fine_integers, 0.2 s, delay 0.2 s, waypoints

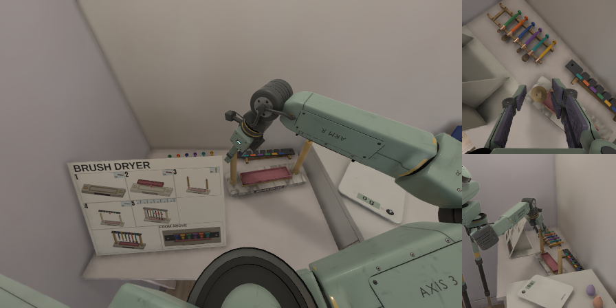R 596 118 190, 18 37 -91, 91 -41 1, 46. Base. Camera 234 23 562, 68 20 -71, 28 -96 0
59562,11790,19041,-24130,-15686,-5233,4642,0,0,0

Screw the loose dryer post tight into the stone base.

59605,11903,19690,-22278,-21677,-906,4645,14,48,-5
